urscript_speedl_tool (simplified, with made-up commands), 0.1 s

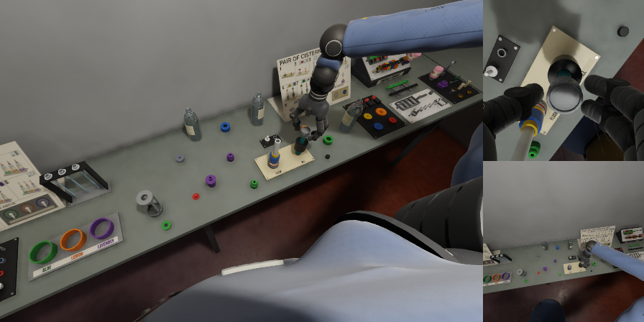R 254 713 609, 0 100 0, 80 0 -60, 43, tips 0 -34 177, 15 32 178, -15 32 178. Base. Head -21 57. Camera 891, 0 84 54, 100 0 0

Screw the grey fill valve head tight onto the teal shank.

speedl(in_tool([0.000, 0.000, 0.000, 0.00, 0.00, 0.00]), a=5)
rq_move(204)
set_thumb([0.000, 0.020, 0.000])
set_index([0.000, -0.020, 0.000])
set_middle([0.000, -0.025, 0.000])
set_base([0.000, 0.000, 0.00])
set_head([0.00, 0.00])
